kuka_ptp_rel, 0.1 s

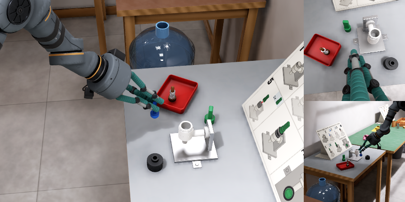R joints 64 -115 54 102 -116 36 107, 573 175 121, 69 7 -72, 44 -83 34, 12. Torso joints 835. Camera 485 -597 936, 7 69 -72, 99 -11 -1

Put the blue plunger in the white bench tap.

PTP_REL {A1 -2.08, A2 3.59, A3 -1.95, A4 0.25, A5 3.42, A6 -0.33, A7 -3.84}
GRIP(8.6)
